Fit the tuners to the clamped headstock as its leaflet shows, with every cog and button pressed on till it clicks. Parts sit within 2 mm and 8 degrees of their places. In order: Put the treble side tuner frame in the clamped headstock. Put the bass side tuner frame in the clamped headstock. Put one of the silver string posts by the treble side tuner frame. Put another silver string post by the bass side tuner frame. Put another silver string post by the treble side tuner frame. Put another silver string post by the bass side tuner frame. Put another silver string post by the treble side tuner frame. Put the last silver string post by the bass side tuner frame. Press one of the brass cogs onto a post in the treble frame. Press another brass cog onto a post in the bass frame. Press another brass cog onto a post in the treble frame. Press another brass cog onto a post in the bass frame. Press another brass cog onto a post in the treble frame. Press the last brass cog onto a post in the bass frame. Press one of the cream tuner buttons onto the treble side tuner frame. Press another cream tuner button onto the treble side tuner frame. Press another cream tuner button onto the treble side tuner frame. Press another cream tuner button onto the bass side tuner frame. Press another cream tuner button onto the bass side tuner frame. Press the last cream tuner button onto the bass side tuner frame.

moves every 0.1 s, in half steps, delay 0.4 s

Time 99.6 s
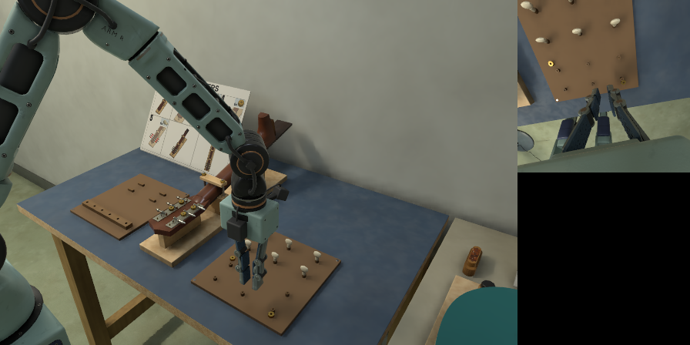C530 R494653404498600499585501447018e435517394

hold
R500500500
hold
R500500500500498500500
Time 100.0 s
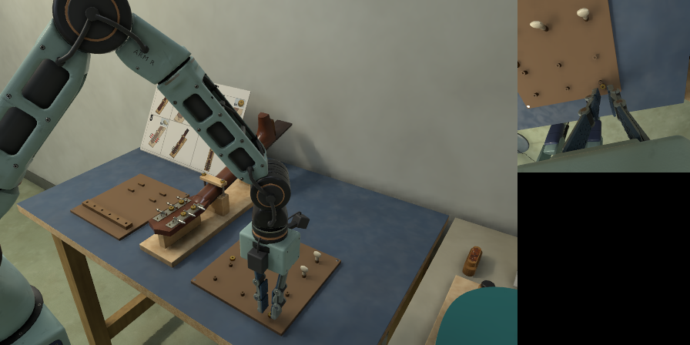C530 R501661395498600499585501447018e446523392

hold
hold
R500508500500496500500
R499516502500492500500
R499518502500490500500
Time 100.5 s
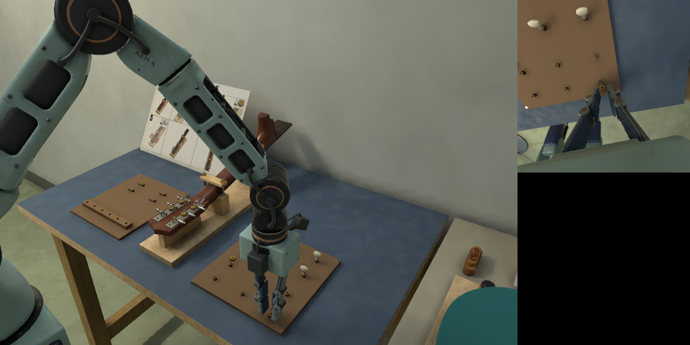C530 R501662395499600499585501447018e446523392

R499514502500490500500
R500508500
hold
R500500500
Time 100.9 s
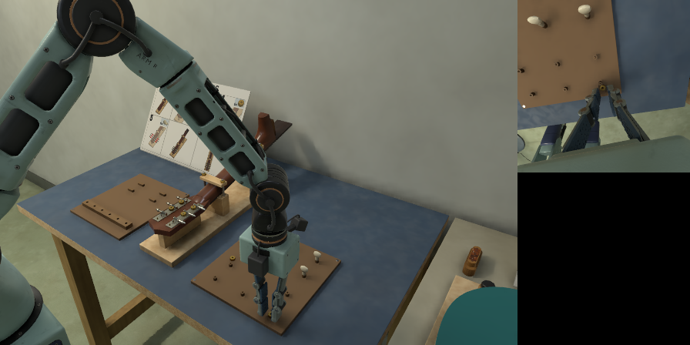C530 R501663395499600499587501450018e447524392

R500500500500500500481
hold
hold
hold
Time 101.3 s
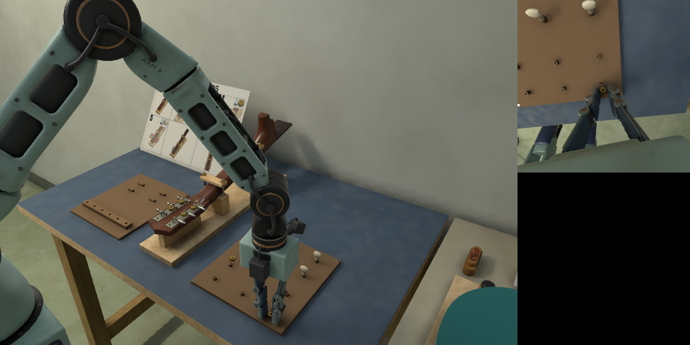C530 R501665395499600499589501454018e448525392

hold
hold
hold
hold
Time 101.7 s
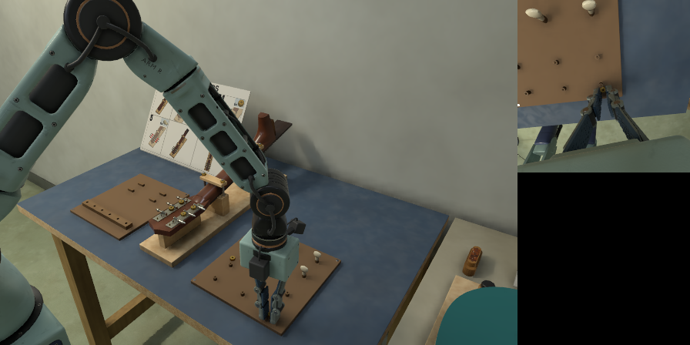C530 R501665396499600499589501454012e448525392

R500476500
R495452504
R477440517500502500500
R461440536500504500500
R443444551500504500500
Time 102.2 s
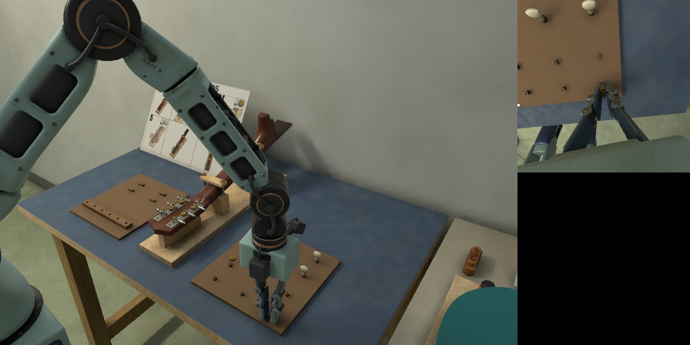C530 R501665395499600499589501454011e448525392

R430452562499504502500
R426462569499506502500
R425468571499506502500
R422472574502506501500
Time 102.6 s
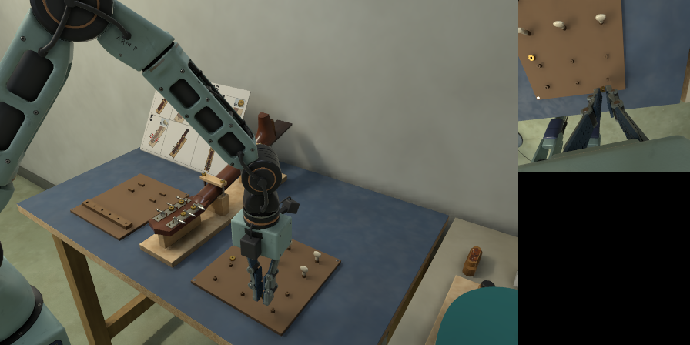C530 R497653400500600500588500453011e439517391

R421474571502506501500e444486504
R421478571502506501500
R419480575499506502500
R419484575500506500500
